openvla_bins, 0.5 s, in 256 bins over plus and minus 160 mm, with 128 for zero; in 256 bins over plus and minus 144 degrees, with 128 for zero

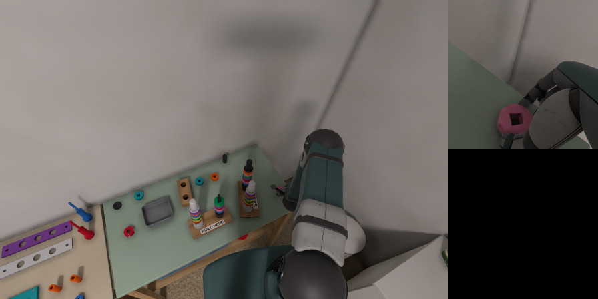R 294 208 1123, -28 32 91, 76 -51 41, 25, tips 15 18 124, 15 74 125, 6 43 70. Base. Camera 1033, 0 -63 -78

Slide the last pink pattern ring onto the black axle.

94 82 63 129 125 126 27 128 129 128 128 127 128 128 128 125 128 128 128
